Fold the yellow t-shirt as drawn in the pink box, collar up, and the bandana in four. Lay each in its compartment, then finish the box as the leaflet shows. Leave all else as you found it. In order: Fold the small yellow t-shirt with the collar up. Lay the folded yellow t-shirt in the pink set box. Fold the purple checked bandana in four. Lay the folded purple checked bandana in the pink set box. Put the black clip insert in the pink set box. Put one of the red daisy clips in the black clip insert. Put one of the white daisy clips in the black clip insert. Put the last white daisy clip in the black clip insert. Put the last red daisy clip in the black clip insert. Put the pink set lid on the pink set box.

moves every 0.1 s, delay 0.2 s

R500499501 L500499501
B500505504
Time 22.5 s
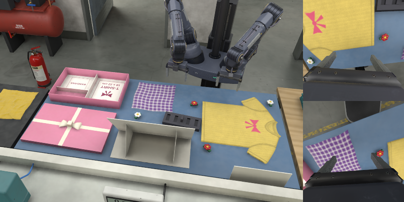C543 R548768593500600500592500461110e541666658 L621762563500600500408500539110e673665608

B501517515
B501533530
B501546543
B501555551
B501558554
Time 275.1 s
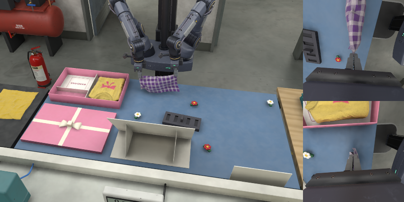C543 R490773604503600500513500599002e456669659 L548764596511599498517500599002e588665645

R501487518 L503498515501500504500
R501488519501502501500 L503498516500500504500
R502489520 L503498517500500504500
R502490520501501502500 L503498518501500504500
R502492517500501502500 L502499515501501503500
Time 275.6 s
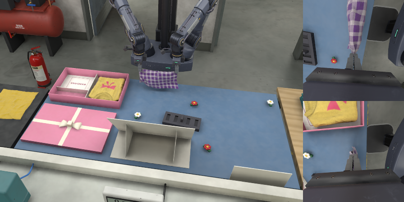C543 R490766612502600500516500599002e455665669 L549763603504600499517500599002e593663650

R502495512 L502499511
R501497507 L501500506500500501500
hold
hold
L500499501
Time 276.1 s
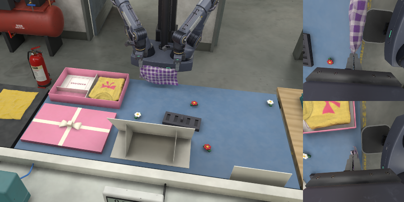C543 R491763619500600500517500599002e455663675 L550762608500600500517500599002e597662655

hold
hold
hold
hold
R500504500 L501504501
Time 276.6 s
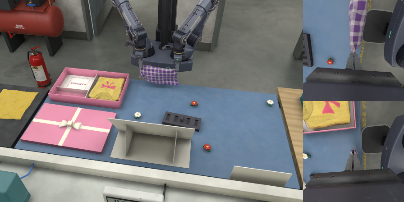C543 R491763619500600500517500599002e455663675 L550762608500600500517500599002e597662655

R500508500 L501508500
R500512498 L500513499
R500513496 L499514497
R499513493 L499514495501500500500
R498511490501500500500 L499511491501500500500
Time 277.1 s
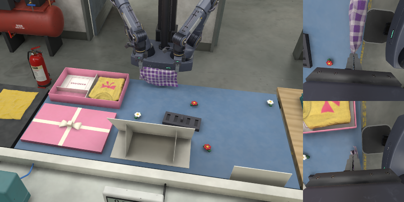C543 R491766618500600500517500599002e456664673 L550766608500600500517500599002e596662654

R497509485502500500500 L498509486502500500500
R497508483503500499500 L497508482503500499500
R497508482503500499500 L497508481503500499500
R497509483504500499500 L497509482503500499500
R497509484504500500500 L497509484504500500500
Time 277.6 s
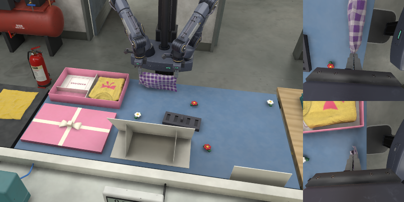C543 R490772611501600504517496598002e456667664 L549772601501600504517496598002e591665645

R497510484504500500500 L497510485505500499500
R497511485505500499500 L497510485505500499500
R497511486505500499500 L497511485505500499500
R497511486505500499500 L497511486505500499500
R498512485506500499500 L498512486506500499500
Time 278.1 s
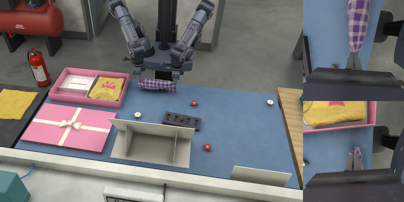C543 R488777602502599512517488598002e457673653 L547777592502599512517488598002e586670634

R498512486506500499500 L498512486506500499500
R498512486506500499500 L498512486506500499500
R497512486505500499500 L497512486505500499500
R498512486505500499500 L497512486505500499500
R498513487506500499500 L497513487506500499500
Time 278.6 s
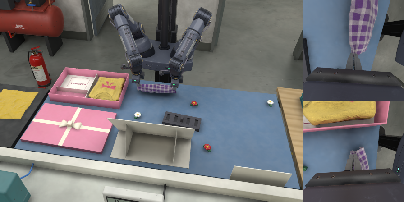C543 R487784594504597522517477596002e458681641 L546784584504597523516477596002e581678622

R497513487506500499500 L498513487506500499500
R497513486506500499500 L498513486506500499500
R498512487506500499500 L498512486506500499500
R498512487506500499500 L498512487505500499500
R497512486505500499500 L498512486505500499500
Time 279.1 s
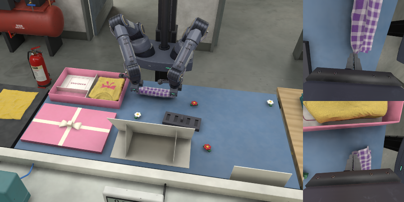C543 R485791587505594533516467593002e459692631 L545790577506594533516467593002e577689612

R497511486505500499500 L497511487505500499500
R498511487505501499500 L497511487505500499500
R498509490 L498508490504500500500
R499506493502500500500 L499506493503500500500
hold
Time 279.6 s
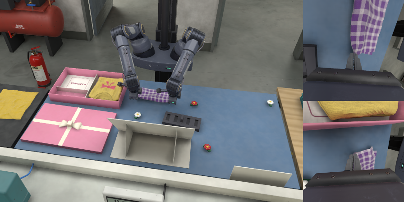C543 R484797579507591542516458589002e461705622 L543797569507591541515458589002e572701605

hold
R500499501 L500499501
hold
R500500501501500500516 L500500501500500500516
L500499501
R500499501500500500500
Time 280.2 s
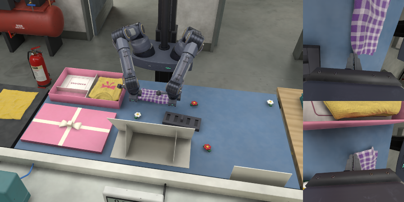C543 R484798578507590543516457589002e462708621 L543798568507590543515456589002e571705603

hold
R500499501
hold
hold
hold
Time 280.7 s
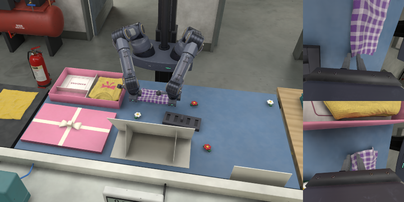C543 R484798578507590543516456589018e462708620 L543798568507590543515456589018e571705603

R498496496 L500496495
R496491491500500500504 L501491490499500500504
R496482490498498499500 L501483489498499499500
R497474493496497499506 L502476492496497499507
R498471497492494498500 L501472496492494499500
R499474500491491498503 L502473499490491498508
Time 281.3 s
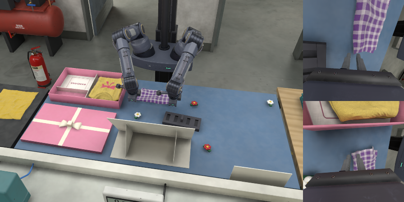C543 R483793574507591542514458590018e463709620 L543793564508591542514458589018e571705602

R500481501491488497500 L501480503490489497500
R501489500493487497500 L501489507491488497500
R501494500495487497500 L501495511492486497500
R502495501496487496503 L501495515492486498503
R503495502496485496500 L502495519492485498500
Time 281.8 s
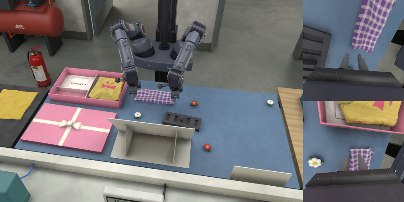C543 R482784574505595530495470595026e460698626 L544784565505596528496472596026e574693610

R504496502496484496500 L502495522493484498500
R505497502496484496500 L501497523494483498500
R505497501496483496500 L501497524494483498500
R505497501497483496500 L501497525494483498500
R506498502497483496503 L501497525494483498503
